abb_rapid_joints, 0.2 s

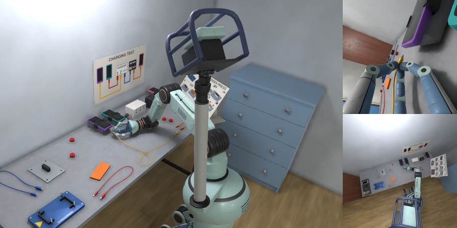R joints 22 62 83 93 88 32, 579 14 43, 42 90 -8, -13 -3 -99, 2, tips 0 -12 147, 6 4 145, -5 5 146. Torso joints 229. Base. Camera -420 1078 1072, 43 -74 -51, -82 -56 11
MoveAbsJ [21.7,61.9,83.3,92.7,87.6,32.0], vmax, fine, tool0;
g_MoveTo 1.7;
Set_thumb [0.0,-12.2,146.7];
Set_index [6.4,4.5,145.3];
Set_middle [-4.7,4.6,146.1];
Set_torso [228.9];
Set_base [0.0,0.0,0.0];

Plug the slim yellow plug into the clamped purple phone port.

MoveAbsJ [21.3,63.1,80.7,93.5,87.5,33.9], vmax, fine, tool0;
g_MoveTo 18.1;
Set_thumb [0.0,8.8,134.3];
Set_index [-17.2,-10.0,126.8];
Set_middle [18.8,-10.9,125.6];
Set_base [0.0,-0.1,0.0];
